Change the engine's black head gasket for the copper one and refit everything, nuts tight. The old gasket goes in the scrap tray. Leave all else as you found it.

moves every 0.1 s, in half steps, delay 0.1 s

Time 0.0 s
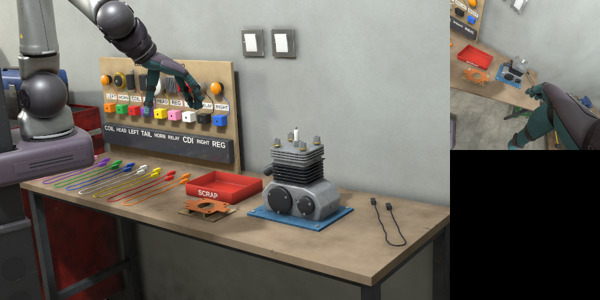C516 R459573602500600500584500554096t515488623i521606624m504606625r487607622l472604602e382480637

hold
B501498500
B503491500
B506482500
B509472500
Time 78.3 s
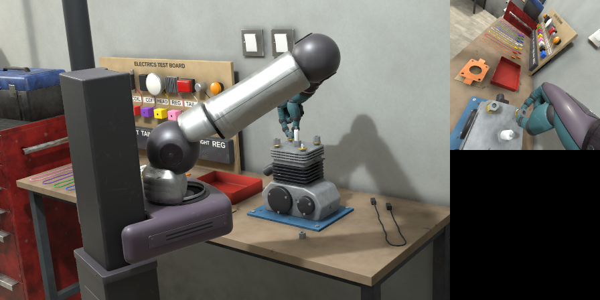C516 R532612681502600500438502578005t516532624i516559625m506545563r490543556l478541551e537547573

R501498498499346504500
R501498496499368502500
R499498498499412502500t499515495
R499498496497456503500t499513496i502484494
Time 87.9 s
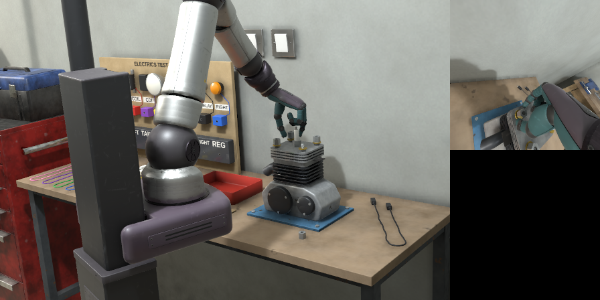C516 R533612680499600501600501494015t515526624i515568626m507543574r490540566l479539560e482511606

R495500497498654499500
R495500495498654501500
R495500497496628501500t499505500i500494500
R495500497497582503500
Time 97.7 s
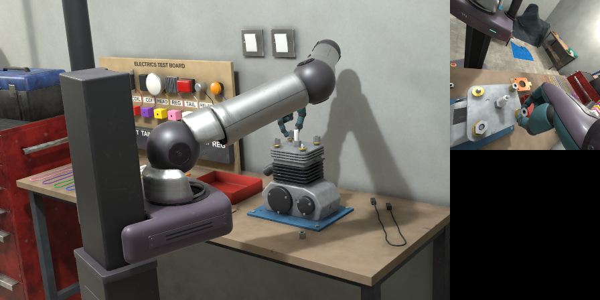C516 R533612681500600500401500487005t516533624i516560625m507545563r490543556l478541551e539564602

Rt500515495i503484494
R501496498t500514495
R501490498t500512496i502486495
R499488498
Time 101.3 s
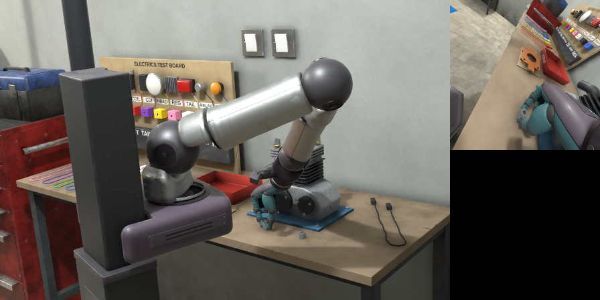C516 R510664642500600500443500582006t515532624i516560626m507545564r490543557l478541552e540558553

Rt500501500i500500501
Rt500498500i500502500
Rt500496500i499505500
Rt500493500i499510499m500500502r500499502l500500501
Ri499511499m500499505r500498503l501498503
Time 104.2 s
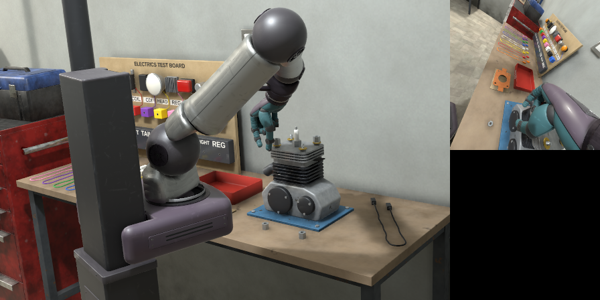C516 R513609648500600500461500592017t515524624i515569625m506544574r490540566l479539560e515529541

R531490568500614500500e365392616
R526496557502598499500e374416616
R520498544502584499500e384438609
R516498537501578498500e395454602
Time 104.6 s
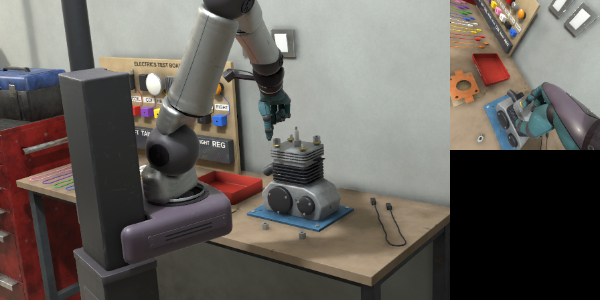C516 R517606658499600498524502597017t515524624i515569625m506544574r490540566l479539560e494510557

R513498527501578498500e412468588
R510496522501580498500e433480574
R508496516501582498500e462492558
R508496514501592498500e494500555
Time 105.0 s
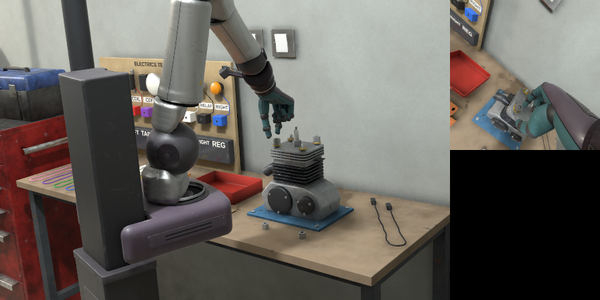C516 R520606664499600498562502579017t515524624i515569625m506544574r490540566l479539560e479504572

R507498513501606498500e527510561
R507500511501620498500e551520575
R507502511501630498500e566530592
R504504507501636498500e562538608
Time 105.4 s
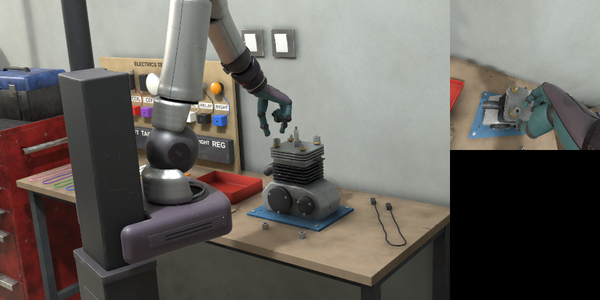C516 R521606666499600499593501536017t515524624i515569625m506544574r490540566l479539560e481505582

R501506504499638498500
R498510501498640499500
R495514497498640501500
R495518495498640501500
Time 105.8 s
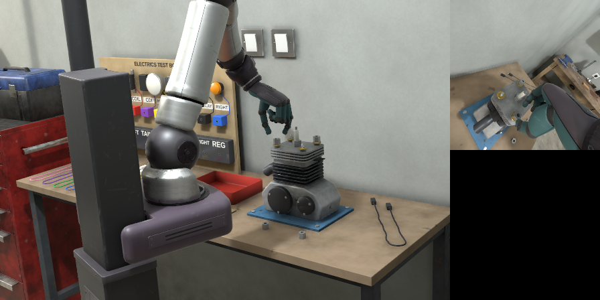C516 R522606668500600501593500463017t515524624i515569625m506544574r490540566l479539560e490511598

R495520495498640501500
R497520497498632501500e527554578
R497518497498620501500e506542569
R499516498499596502500e491528552
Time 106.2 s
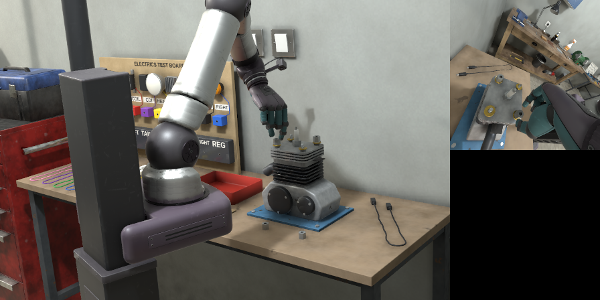C516 R522609667501600500541500409017t515524624i515569625m506544574r490540566l479539560e496520613

R497514497501564502500e485518537
R499512498500536500500e490512523
R499508496500516500500
hold
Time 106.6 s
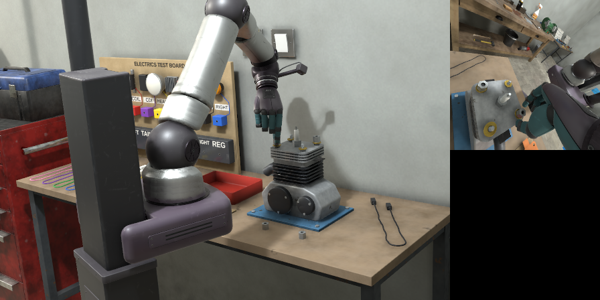C516 R521612667500600500499500400017t515524624i515569625m506544574r490540566l479539560e494523620

R499500498
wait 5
R499500496
R499502496t500505500i500495500e491500504
Ri500491500
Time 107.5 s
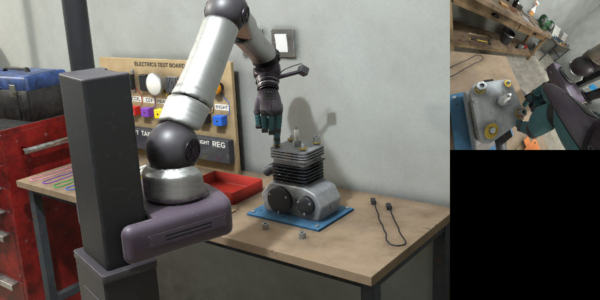C516 R522613668500600500496500400017t515524624i515569625m506544574r490540566l479539560e494524620

Rt500505500i500496500
Rt500505500i500495500
Rt500504500
Rt500501500i500498500
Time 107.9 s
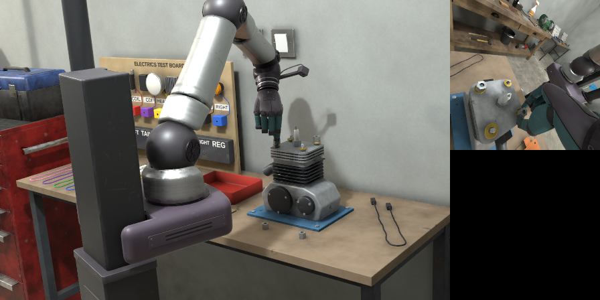C516 R521613667500600500496500400008t515530624i515562625m506544574r490540566l479539560e493524621

Rt501509497i502490497m500500499r500501498l500500498
Rt502517494i503483494m500500497r500500497
R499498498500492500500t502518494i503482493l501500497
R501498498502456499500t501518494i503481493m500500497r500500497
R501498496502414499500m500500497r500500497l501501497
R501498496502378499500i503482493m500500497r500500497
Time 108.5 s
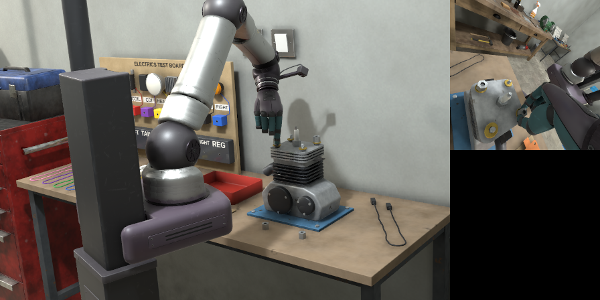C516 R522613667500600499501499400004t515533624i516560625m506544571r490540563l479539557e492523621

R499498498500362500500t502517494i503483493m500500497r500500497l500500498
R499498498500356500500t502516495i503485495m500500497r500500497l500500498e464446427
R499496498500356500500t502514495i502486495m500500497l500500498
R499496498500356500500i502487495m500500497r500501498l500501498
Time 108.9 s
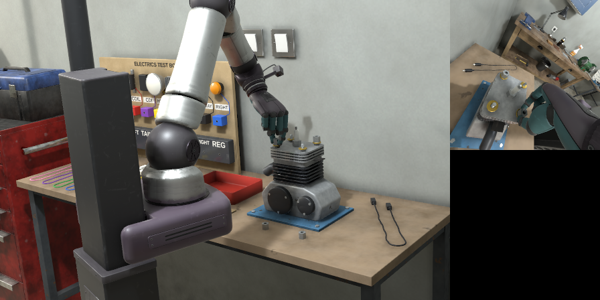C516 R522613667500600500565500424004t515533624i516559625m507544567r491540559l479540554e486516612

R499498498499356498500t502513496m500500497l500501498
R499498498499356498500i502488496r499501499
R498498499502358499500t502517495i502486495m500501498r499501499l500501499
R497498497502370499500t503519494i503484494l500501499
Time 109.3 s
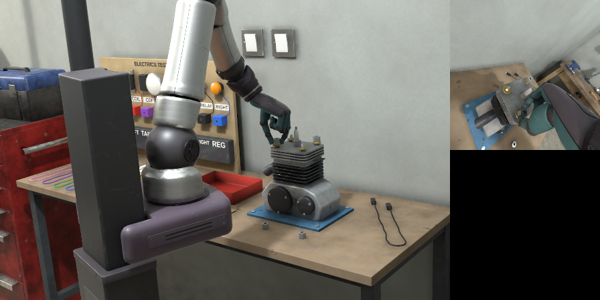C516 R522613667500600500600500493005t515532624i516559625m507544564r490541557l479541552e480508597

R497498497502382499500r500501499
R497498497502394499500t502517494i503484494r500502499
R499498498501406502500t501515495i502485494
R499498498502416501500t501514496i502485495
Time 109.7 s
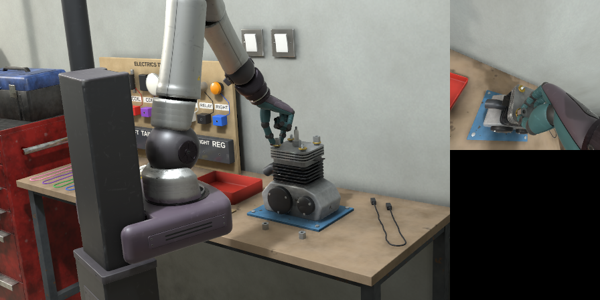C516 R522613667500600499582501558004t516534624i516560625m507545563r490542556l478542551e477504586

R499498498502424501500t501513496
R499500498502424501500i503484494
R499500498502418501500i503484495e638548420
R500498500502410501500t502512496i502485495
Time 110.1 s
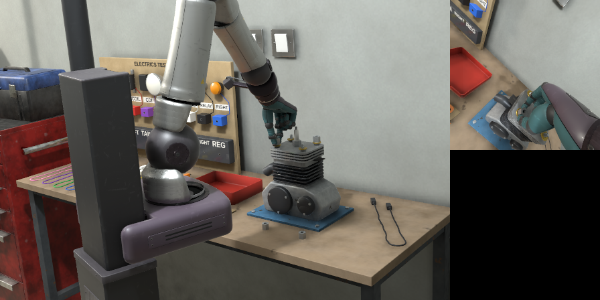C516 R522613667501600499548501588004t515534624i516561625m507545563r490543556l478542551e485506578

R499496498503402503500e678600407
R499496498501390504500
R499496498501378504500t502512496i502486495
R499496498501368504500
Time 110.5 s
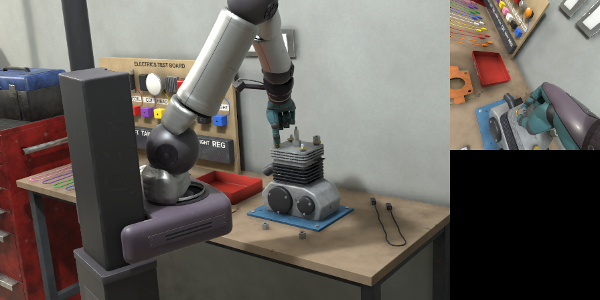C516 R522613667502600499498501600004t515533624i516560625m507545562r490543556l478542551e511518564

R499496498501360504500
R499498498501356504500t502513496i503485495
R498498499501356502500t502514495i503484494
R498498499501356502500
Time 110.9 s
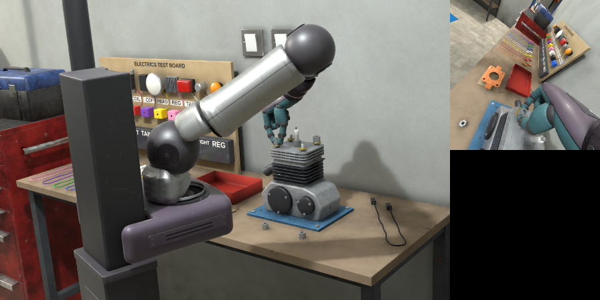C516 R522613668501600500431501573005t516533624i516560625m507545562r490543556l478542551e535545564

R497498497501366502500
R499498496499402502500t501515495i502484494
Rt501517494i502482493
Rt501518494i503481493
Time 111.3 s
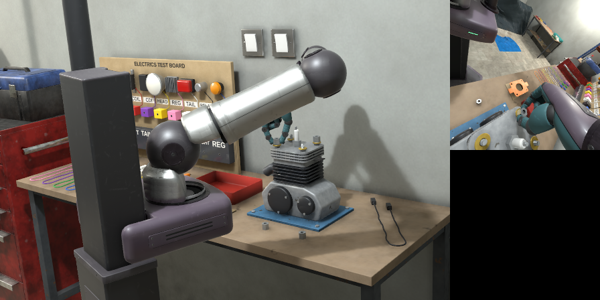C516 R522613668500600501400500508005t516533624i516560625m507545562r490543556l478542551e542557581

hold
hold
Rt502517494i503482493
Rt501508498i501491497
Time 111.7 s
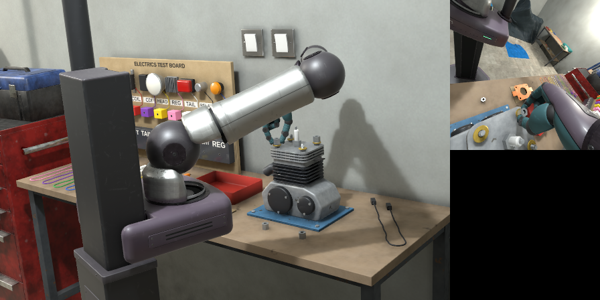C516 R522613668499600500400499499004t515533624i516560625m507545562r490543556l478542551e542558584

R499498498501502498500t500499500i500501500
R499498498501506498500t500498500i500502500
R499498498502518499500t500496500i500504500
R499498496500554500500t500494500i500506500m500499503r500498502l500499502e499486449
R499498496500592500500m500499504r500499504l500499503
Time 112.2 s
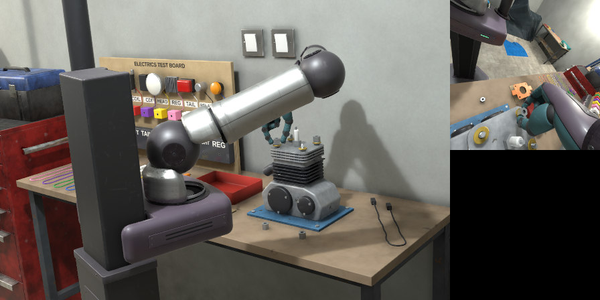C516 R522613668500600500400500504009t515530624i516564625m507545563r490543556l478542551e542558583

R499498496500624500500m500499508r500497504l501498506
R499498496500638500500m500499507r500499505l500499504
R499498498502642501500m500498504r500500504l500500503
R499498498502644499500m499499503r500500504l500500502
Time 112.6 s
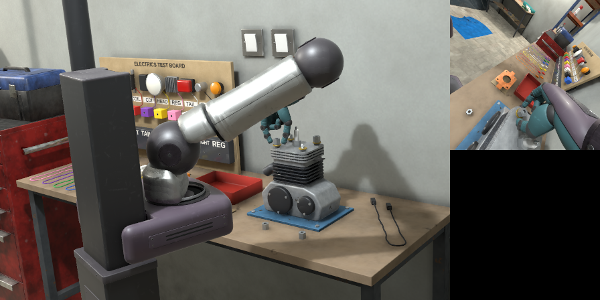C516 R522613667501600499422501563015t515526624i515568626m507543571r490540562l478540556e538549569

R499498498502638499500m499500502r500500502
R497500497502634499500r500500502
R499502498502618499500m500501502r500500502l500500501
R499500498502600499500
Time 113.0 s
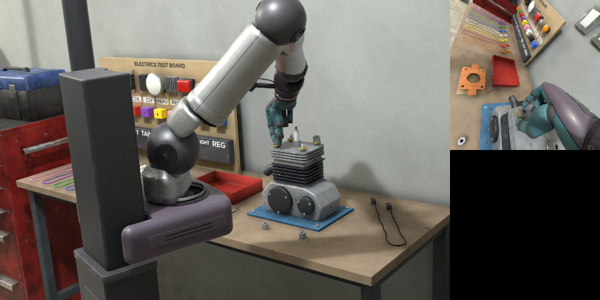C516 R522613667500600499487501599015t515526624i516568626m506543573r490541565l478540558e520526562

R501498498502586499500
R501498498502578499500l501499501e353430576
R499496496501572498500
R499494498501564498500
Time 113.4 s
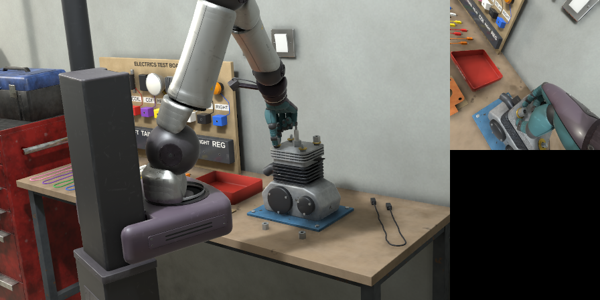C516 R522614667499600499534501594015t515526624i516568626m506543574r490540566l478539559e495509573

R499492498501560498500
R501494496502558499500
R501496496500558500500
R499496496500568500500
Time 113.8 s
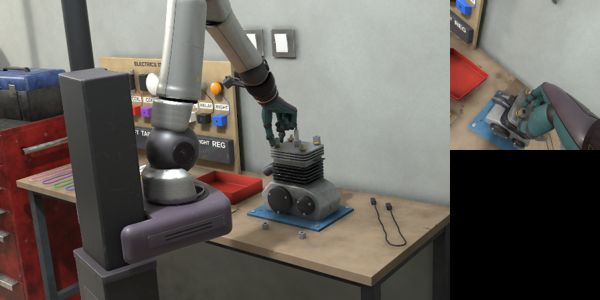C516 R522613667499600500563501578015t515526624i516568626m506543574r490540566l479539560e478504583

R499496498499580498500e478502535
R499496498501594498500
R502498499501610498500
R502496499501626498500
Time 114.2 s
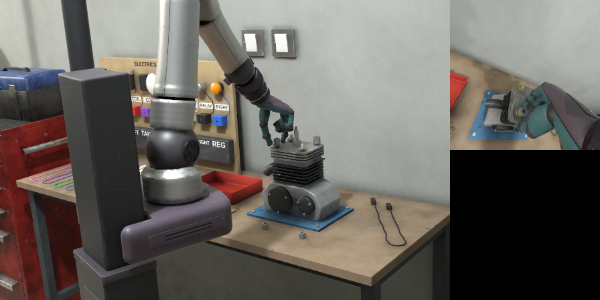C516 R522613667499600499590501544015t515526624i516568626m506543574r490540566l479539560e473504588

R499498498499636498500
R498498499499642498500
R497500497500644500500
R495502497500644500500
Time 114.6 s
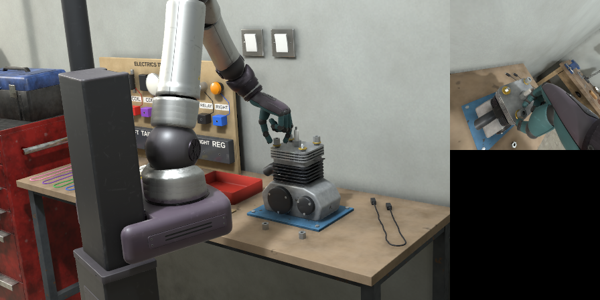C516 R522612667500600501596500472015t515526624i516568626m506543574r490540566l479539560e475508601

R495502497499644502500
R495502497499640502500t500504500i500495500
R495500497499604502500
Rt500504500i500495500
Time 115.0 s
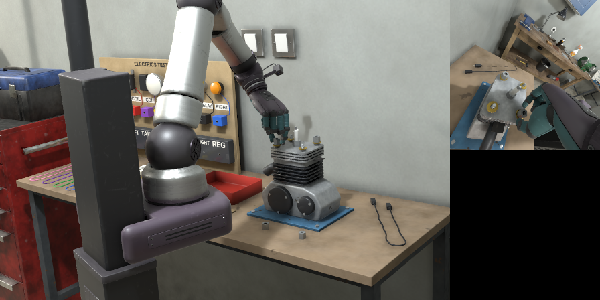C516 R522613667501600500549500413012t515527624i516566626m506543574r490540566l479539560e479516616

R497500497501520502500t500503500i500495500
R497500497501494502500t500503500
R499500498501454502500t500503501e496484476
R499500498501412502500t500501500i500496499
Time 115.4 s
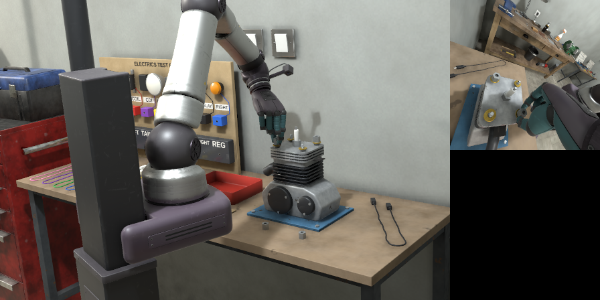C516 R522613667500600500537500407007t515531624i516561626m506543574r490540566l479539560e481519620

R501498498500378500500t501508497i502489496m500500498r500500498l500500498
R499498496500362500500t501514495i503483494m500500497r500500497
R499498498500356500500t500513496i502486495m500500497l501500497
R499496498500356500500t501517494i503483493m500500497r500500497
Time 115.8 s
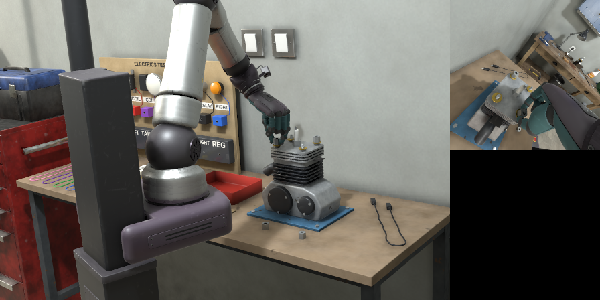C516 R522613667500600500584500447005t516532624i516559625m506544572r490540564l479539558e478513611

R498496499502356499500t501518494i503483493m500500497r500500497l501501497
R497496497502358499500t501519493i503482493m500500497r500500497
R497496497502372499500m500500497r500500497l500500498
R497498497502390499500m500500497r500500497l500500498
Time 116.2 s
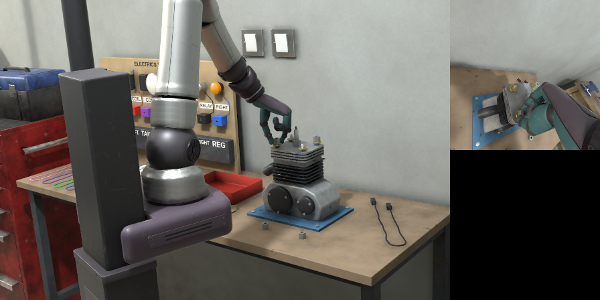C516 R522613668499600499597501522004t516532624i516559625m506544569r490540561l479540555e474506595

R497498497502404499500
R499498496502416499500t501516495m500500497r500501498l500501498
R499496496502426499500t501515495i503482493m500500497
R501498496502434499500t501514496i503483494r500501498
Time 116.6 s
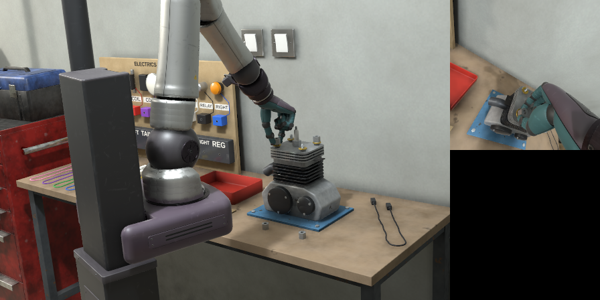C516 R522613668500600499572501569004t515533624i516560625m506544565r490541558l479540552e473504586

R501498496501438502500t501513496i503484494m500501498r499501499l500501499
R501498496501440502500t501512497i503485495r499501499
R501498498501432502500t501511496r499501499e604526441
R499498498501422504500t501510497i502486496r500502499
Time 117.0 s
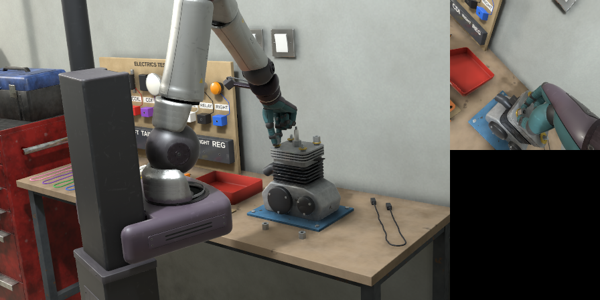C516 R522613668501600499544501590004t515533624i516560626m506545563r490542557l478542551e482505580

R499498498501412504500t501509497i501488496
R499496496501396504500t501510497i501487496e666588423
R499496496503380503500i501488496
R499496498503366503500t501509497
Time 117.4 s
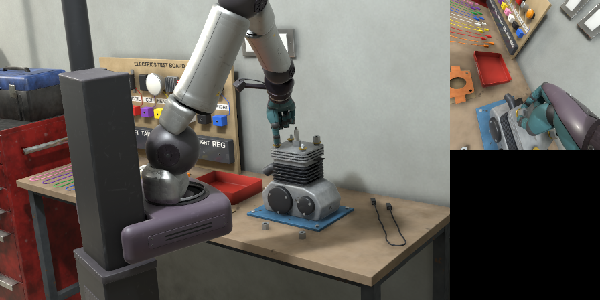C516 R522613668502600498496502600005t515532624i516560626m506545563r490543556l478542551e503513569

R501496498502360506500i502489496
R501496498501358504500t501509498
R501496496501356502500t501510497i502488496
R499498496501356502500t500513496i502485495
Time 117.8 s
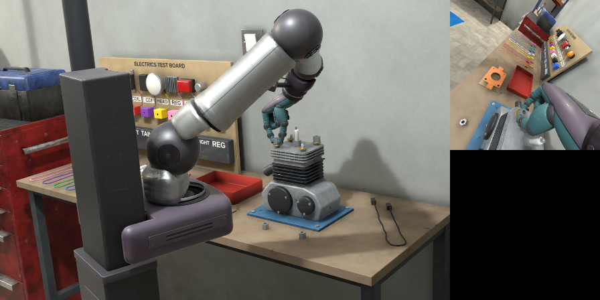C516 R522613668501600500428500569005t516532624i516559625m506545563r490543556l478542551e528534566

R499498496500358500500t500514496
R499498498498392501500t500513496
R499496498498434501500t500512496i502486495
Rt500511497i502487496
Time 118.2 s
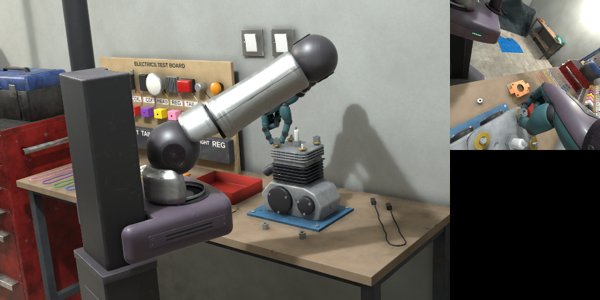C516 R521613668500600501400500506005t516533624i516559626m506545563r490543556l478542551e538549581

Rt500510497i502488496
Rt500509497
Ri502489496
Rt500505499i501493498
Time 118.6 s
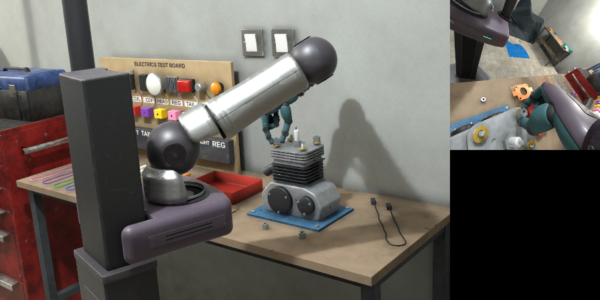C516 R521613667500600500400500498005t516532624i516560626m506545563r490543556l478542551e538550585

R501498498500502500500t500501500i500499500
R499498498500504500500t500498500i500502500
R499498498500508500500t500497500i500504500
R499498498500526500500t500493500i500507500m500500502r500499501l500499501
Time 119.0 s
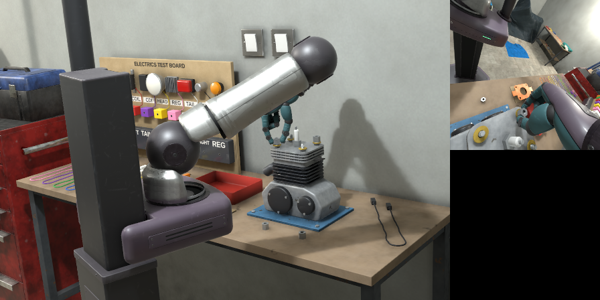C516 R522613668500600500400500500008t516531624i516562626m506545563r490543556l478542551e538550585

R499498498500564500500t499495500i499507499r500500503l501498503
R499498496500602500500i499504499m500499507r500499504l500498505
R499498496500628500500i500501500m500499504r500497505l500499503
R499498496502640499500m500499507r500498506l500500502
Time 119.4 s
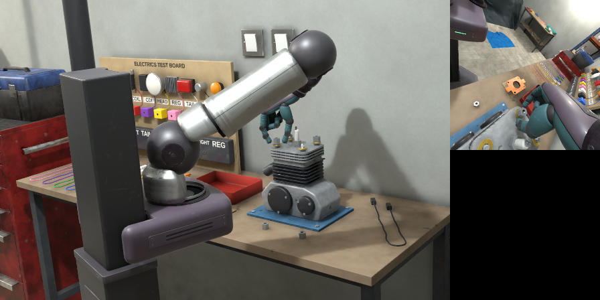C516 R522613668500600499406500534016t515526624i515569625m506544567r490542560l478539555e537546578

R499500498502644499500m500500505l501500502
R499500498502644499500m500500505
R499500498502644499500r500500502l500500502
R499500496502636499500l500500502
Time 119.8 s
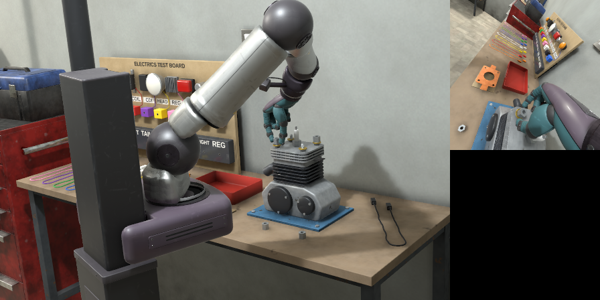C516 R522613668500600499457501590016t515525624i515568626m506543573r490541565l479539557e523529565

R501500496502620499500
R501500496502604499500l500500502
R501498498502590499500e352438572
R501496498501580498500e371456567
